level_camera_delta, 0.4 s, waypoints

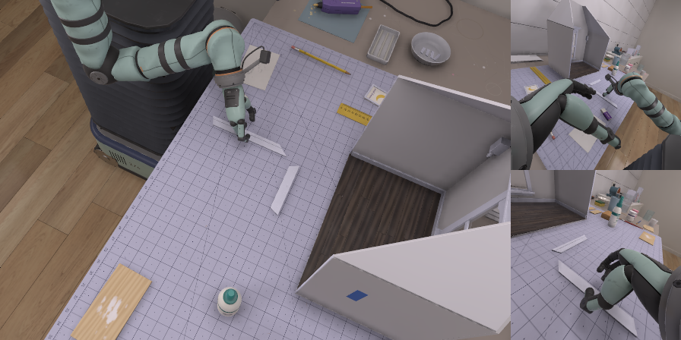R 67 797 498, 46 88 -10, -21 0 -98, 22, tips 14 15 91, 14 63 91, 5 37 62. L 85 631 795, -72 51 -46, -56 -5 83, 81, tips 13 10 103, 18 -89 104, 3 -89 105. Camera 834, 9 89 44, 100 -10 0

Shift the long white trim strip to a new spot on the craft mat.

R499537502500501500500t501500500i500500500m500500499 L500500500500500500500
